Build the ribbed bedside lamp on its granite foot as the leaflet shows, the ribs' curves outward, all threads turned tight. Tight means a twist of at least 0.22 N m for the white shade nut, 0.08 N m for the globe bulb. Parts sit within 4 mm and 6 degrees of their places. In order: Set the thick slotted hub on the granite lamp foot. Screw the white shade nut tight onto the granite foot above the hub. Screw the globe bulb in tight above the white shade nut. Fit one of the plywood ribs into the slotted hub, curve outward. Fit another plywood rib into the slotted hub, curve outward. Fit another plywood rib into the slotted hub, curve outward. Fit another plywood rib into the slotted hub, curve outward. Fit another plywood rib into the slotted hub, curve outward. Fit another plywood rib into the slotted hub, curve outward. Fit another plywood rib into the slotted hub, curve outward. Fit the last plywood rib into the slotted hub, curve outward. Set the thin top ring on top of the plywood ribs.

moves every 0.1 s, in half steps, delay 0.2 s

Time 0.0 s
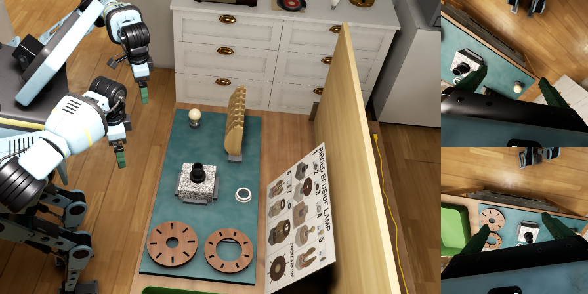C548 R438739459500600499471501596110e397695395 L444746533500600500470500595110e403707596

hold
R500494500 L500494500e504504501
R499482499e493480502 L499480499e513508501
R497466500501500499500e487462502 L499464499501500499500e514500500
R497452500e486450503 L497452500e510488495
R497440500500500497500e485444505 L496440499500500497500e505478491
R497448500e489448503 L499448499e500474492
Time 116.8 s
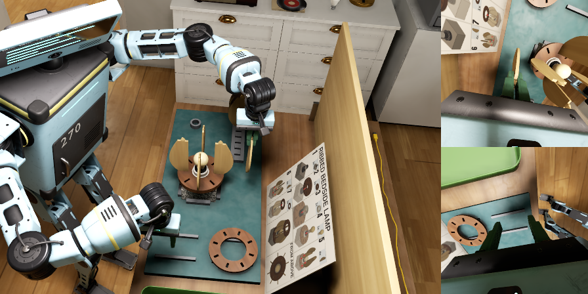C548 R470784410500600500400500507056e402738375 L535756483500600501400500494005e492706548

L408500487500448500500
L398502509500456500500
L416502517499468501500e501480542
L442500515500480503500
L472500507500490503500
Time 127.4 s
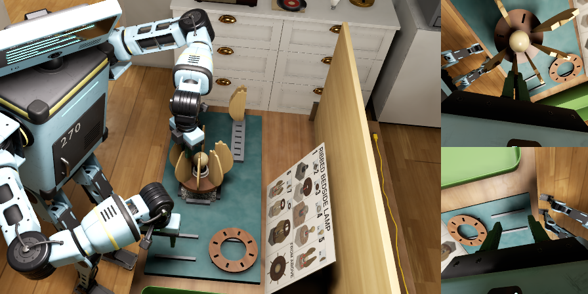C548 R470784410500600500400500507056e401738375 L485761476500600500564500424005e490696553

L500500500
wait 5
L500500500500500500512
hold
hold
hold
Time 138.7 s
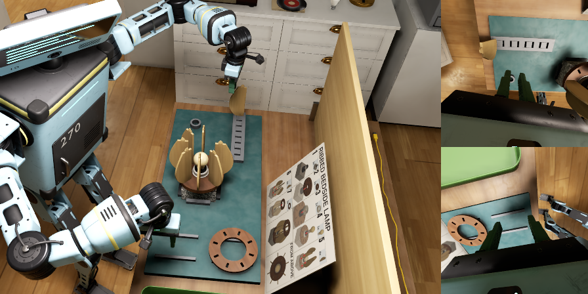C548 R470784410500600500400500507056e401738375 L525763561500600500477500403017e472714617

L536516558501482499500
L522512535500490500500
L509504514
hold
L499500499501500499500
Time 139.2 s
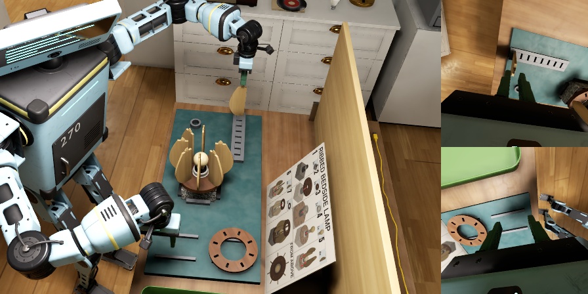C548 R470784410500600500400500507056e401738376 L535768577500600500493500400017e470716619

hold
hold
L501512501
L501526501
L500542500
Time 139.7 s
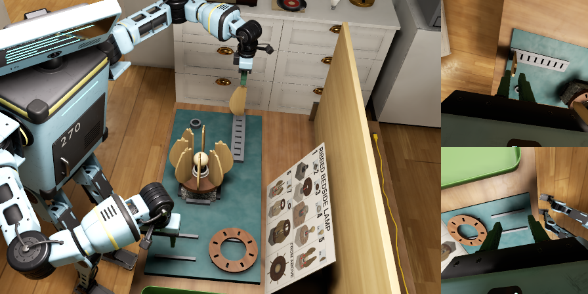C548 R470784410500600500400500507056e401737376 L535768577500600500493500400017e469716619

L500550500
L500544500
L500532500500500500483
L500516500
hold
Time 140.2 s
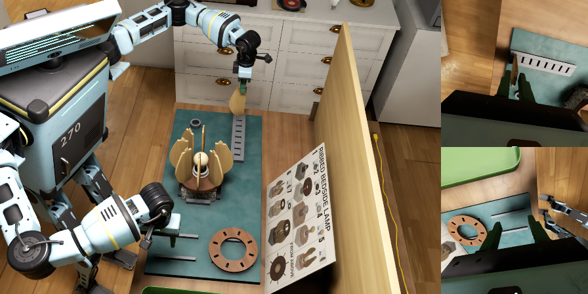C548 R470784410500600500400500507056e401738376 L535778577500600500493500400017e470719619

L500500500
L500498500
L500488500
L500470500
L500446497
L498426493500504500500
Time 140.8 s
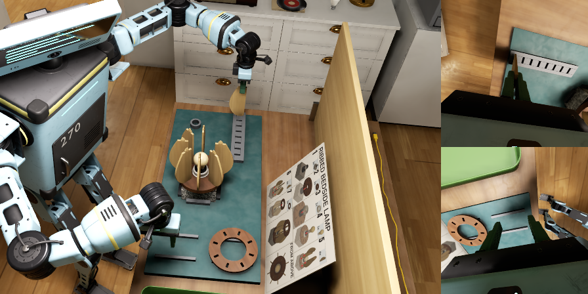C548 R470784410500600500400500507056e401737376 L535779578500600500493500400005e470719619

L495430482500514500500
L491448469501528501500
L484470450501546501500e511478486
L479486431499564501500e516480480
L473490417499576501500
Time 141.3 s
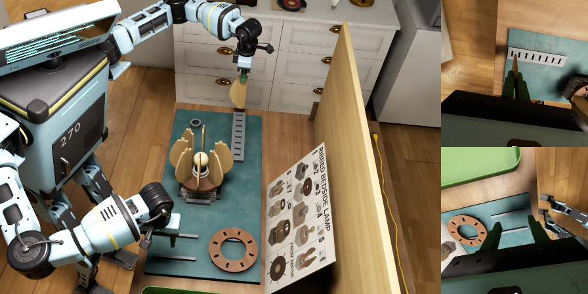C548 R470784410500600500400500507056e401737376 L534763574500600500482501402005e471715618

L470492409499582501500
L470492406499586501500
L469492408500586500500
L470490409499584499500
L470490409499584501500e530482451
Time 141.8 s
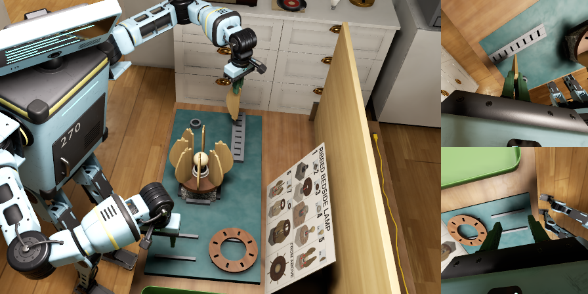C548 R470784410500600500400500507056e401738375 L526760552500600501422500437005e477711610

L470492409499584501500e529480445
L472492408499584501500e529484440
L470490406499586501500
L470492409500584500500
L473492415499578499500
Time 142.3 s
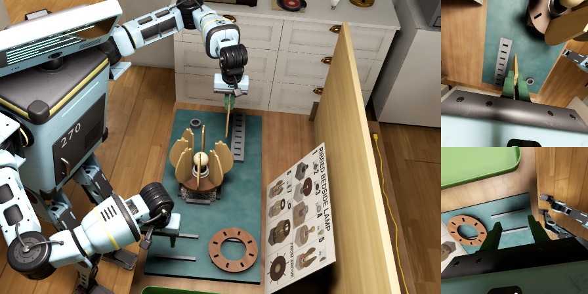C548 R470784410500600500400500507056e401738375 L518758527500600500401500512005e485707596

L475492422499570501500
L478496427499550501500
L479500431500532500500e511490444
L483502445500516500500
L488500464
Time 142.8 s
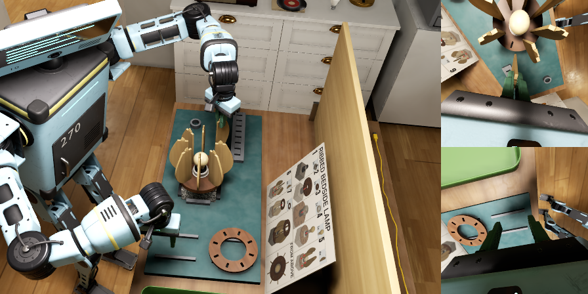C548 R470784410500600500400500507056e401738375 L511756504500600500429499571005e491706579

L494500483
L498500496499500499500
hold
hold
hold
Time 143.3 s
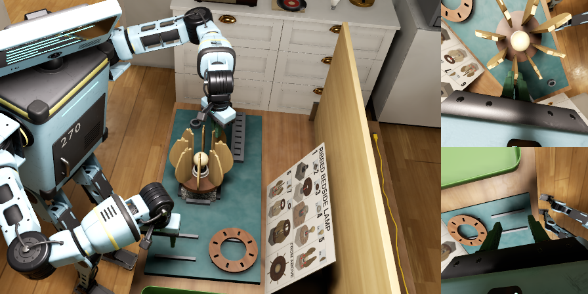C548 R470784410500600500400500507056e402738375 L508756496500600500435500576005e492704571

L500504500
L500508500
L499510501
L500510500
L500512500
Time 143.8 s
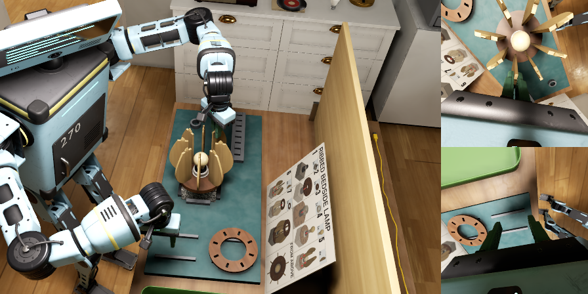C548 R470784410500600500400500507056e401738375 L508758496500600500435500576005e492705571

L500512500
L500512500
L500510500
L500510500
L500510500
